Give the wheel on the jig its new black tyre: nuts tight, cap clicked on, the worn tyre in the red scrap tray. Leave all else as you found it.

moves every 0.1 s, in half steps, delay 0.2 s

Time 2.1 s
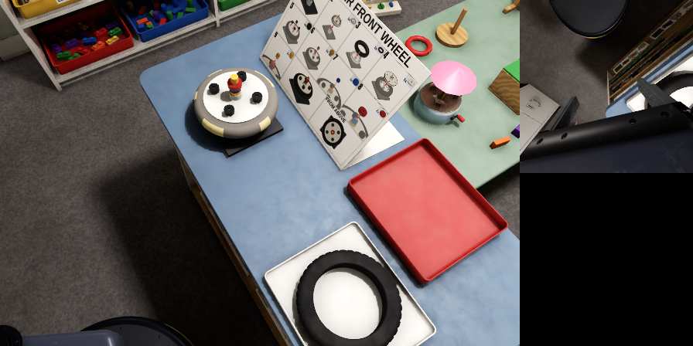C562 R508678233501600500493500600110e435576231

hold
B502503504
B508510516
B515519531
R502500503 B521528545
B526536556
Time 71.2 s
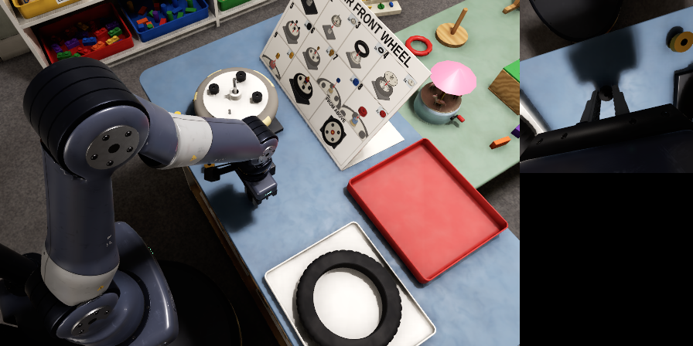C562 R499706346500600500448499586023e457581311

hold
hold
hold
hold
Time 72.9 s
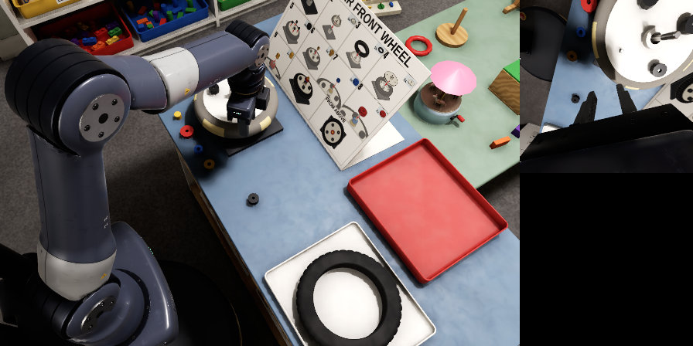C562 R495679382500600500535500594038e451582318

R489468603500578500500
R487482604500576500500
R489502596502570499500
R493534577502556499500
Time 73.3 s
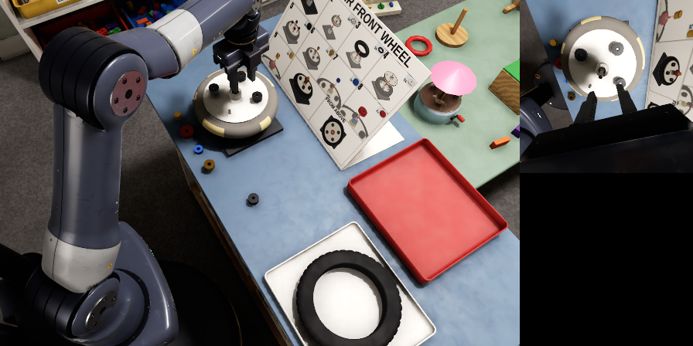C562 R492671404500600499581501559038e452589331

R495558554502540499500
R498562526502520499500
R497552507
R499536498
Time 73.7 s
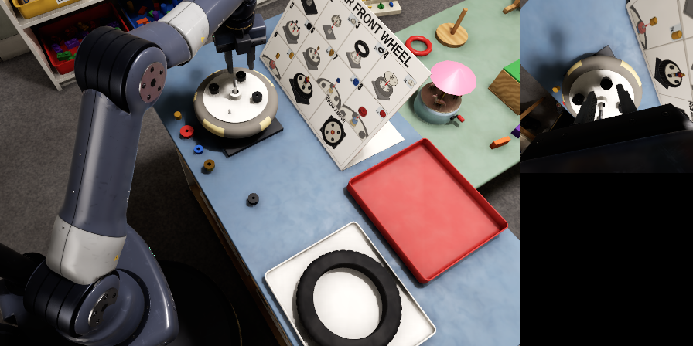C562 R491680419500600499597500526038e455600344

R501520497501500502500
R501506497
hold
hold
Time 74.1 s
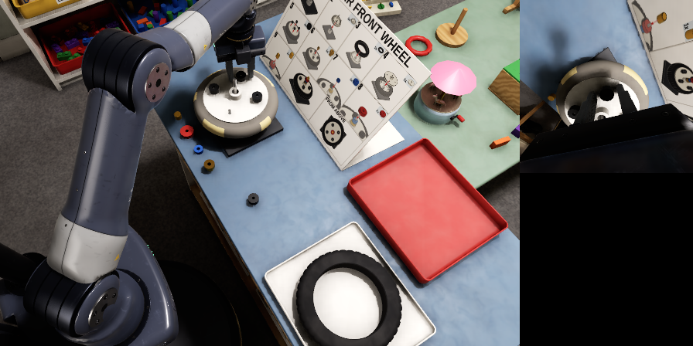C562 R491687420500600500597500525038e455603346

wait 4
R498498497
hold
hold
hold
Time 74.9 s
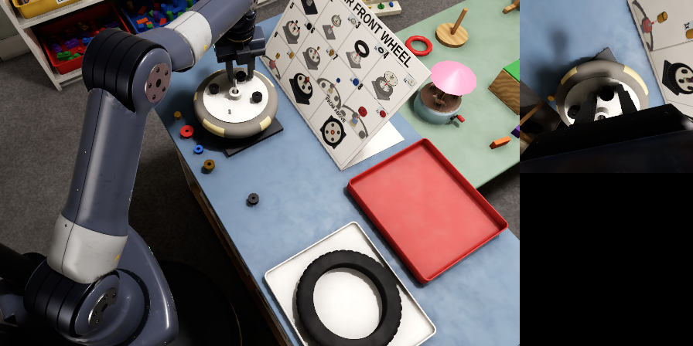C562 R491687420500600500597500525038e456603346

R501498497500500500461
hold
hold
hold
hold
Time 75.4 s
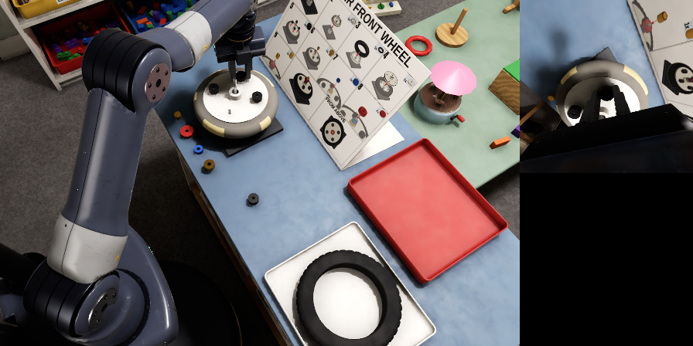C562 R491687420500600500597500525023e456603346

hold
R498498497500474500500
R498498497502428499500
R498498497502394499500
R499498496500380500500
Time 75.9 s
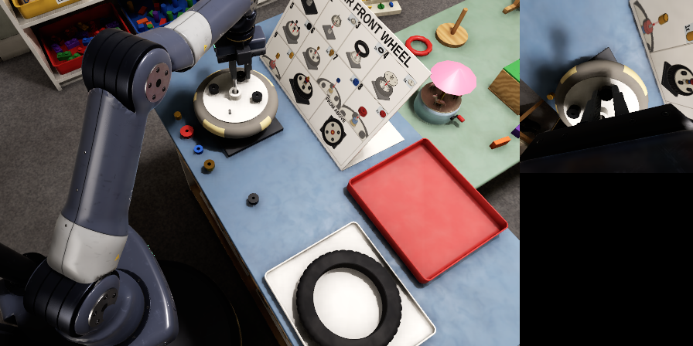C562 R491687420500600500595500532022e455603346

R499498496501380502500
R498498497501380502500
R498500497500382500500
R498500497500380500500
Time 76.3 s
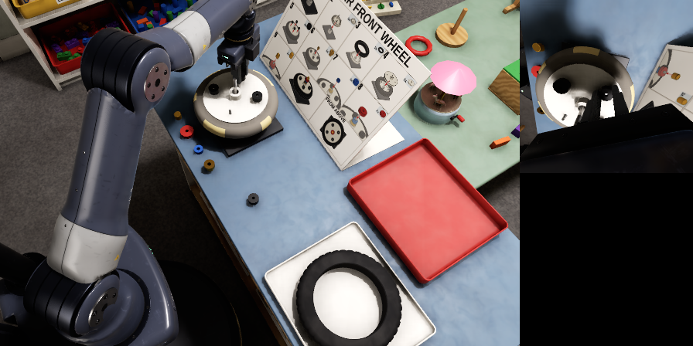C562 R491686420500600500550500587022e455602346

R498500497501382502500
R499500496501382502500
R499500496501382502500
R499498496500384500500
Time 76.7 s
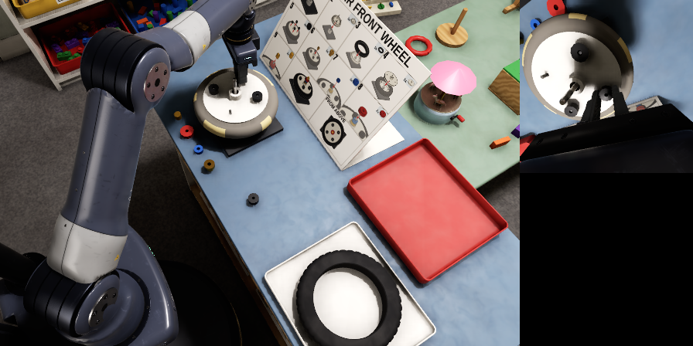C562 R491686420500600500454500589022e455602346

R499498496500382500500
R499500496500382500500
R499500496498380501500
R499498496498380501500
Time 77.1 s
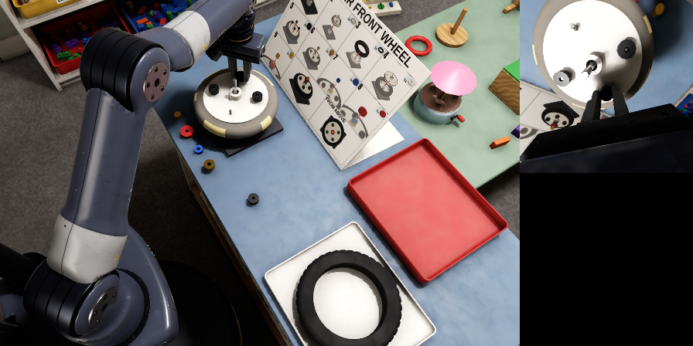C562 R491686420501600501402500521022e455602346

R499498496501382502500
R499498496501380502500
R499498496498382501500
R499498496500382500500
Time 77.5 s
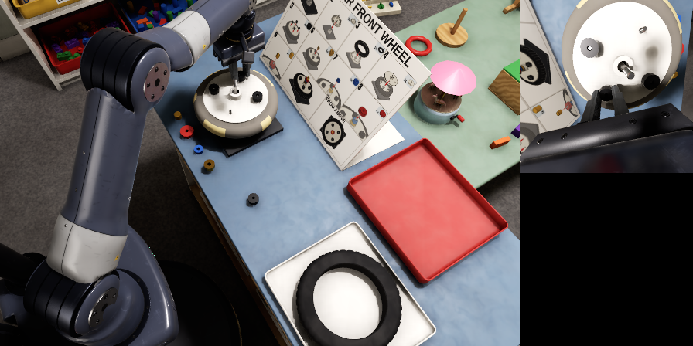C562 R491686420500600501422501437022e455602346

R499498496500380500500
R499498496500380500500
R499498496500382500500
R499498496500380500500
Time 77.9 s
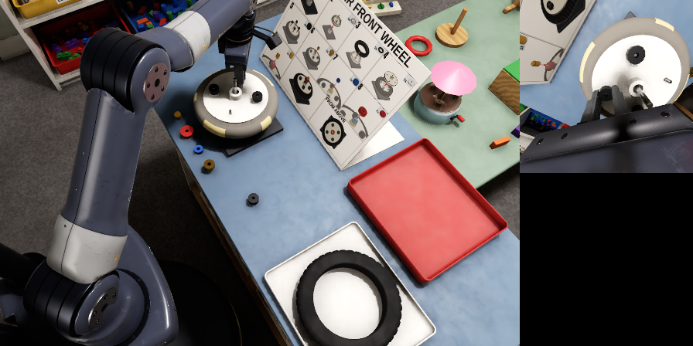C562 R491686420500600501500501400022e455602346

R498498497500406500512
R499498498500454500500
hold
R501498497
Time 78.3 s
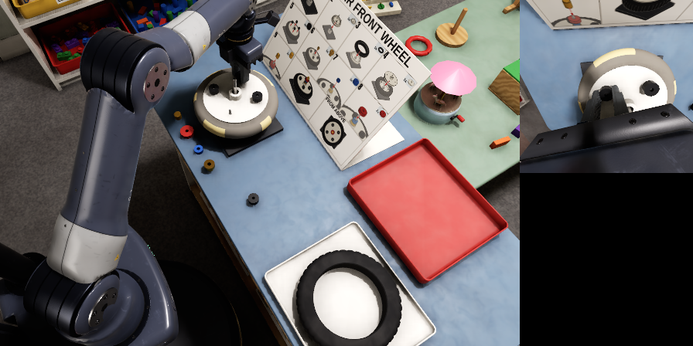C562 R491686419500600500572500430025e455602346

R501498497500526500500
R499498498500574500500
R499498498500606500500
R499498498500618500500
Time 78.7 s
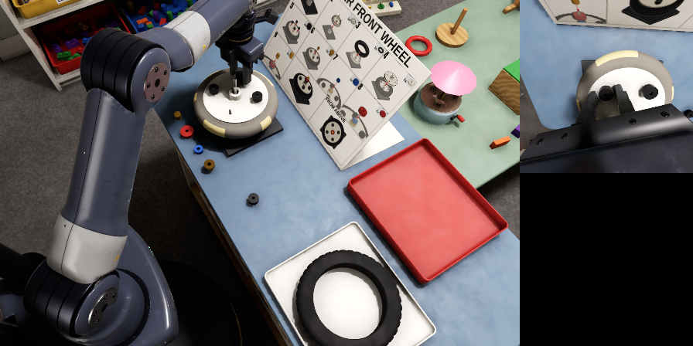C562 R491686419500600500571500429034e455602346

R501498497500622500500
R501498497498618501500
R498498497498618501500
R499498498499618498500
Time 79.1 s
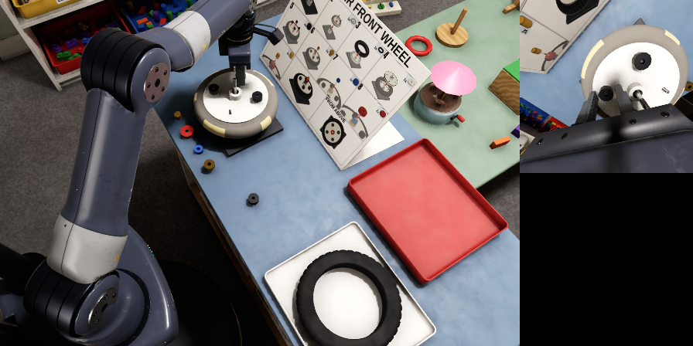C562 R491686420500600500495500400034e455602346

R499498498499618498500
R499498498500618500500
R501498497500618500500
R501498497500620500500
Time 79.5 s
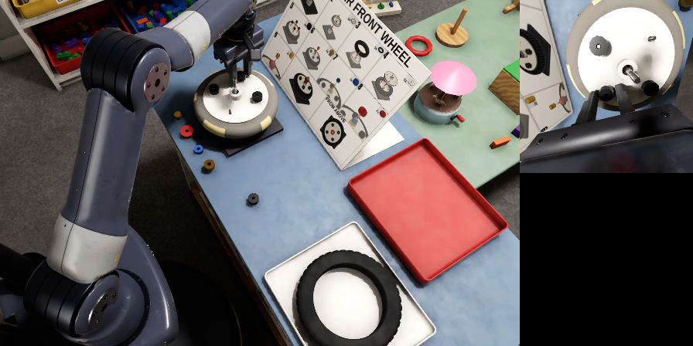C562 R491686420500600500419500442034e455603346

R499498498500620500500
R498498497498622501500
R498498497497620499500
R501498497499618498500
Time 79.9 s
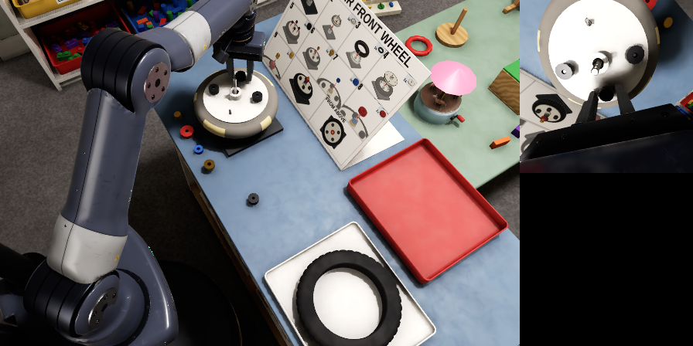C562 R491686420500600500403500525034e455602346

R499498498500618500500
R501498497500620500500
R501498497500618500500
R499498498499616498500
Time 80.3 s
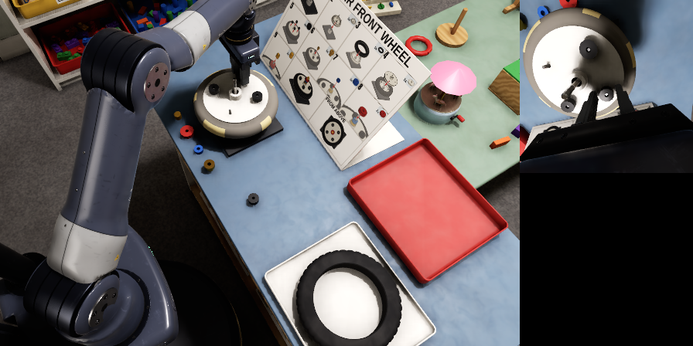C562 R490686419500600500460500592034e455603346

R499498498499620498500
R499498498500618500500
R501498497500618500500
R501498497499620498500
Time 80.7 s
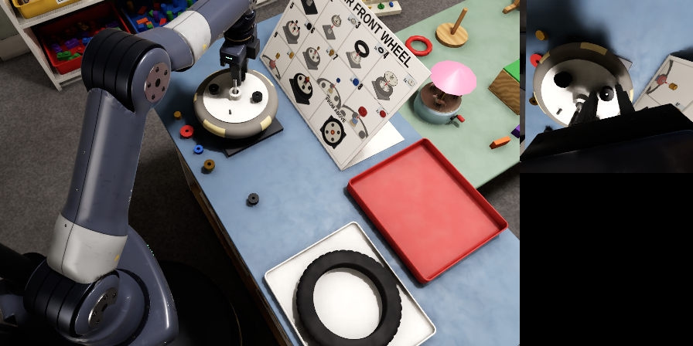C562 R490686420500600500546500589034e455603346

R499498498499592498466
R499498498500546500500
hold
hold
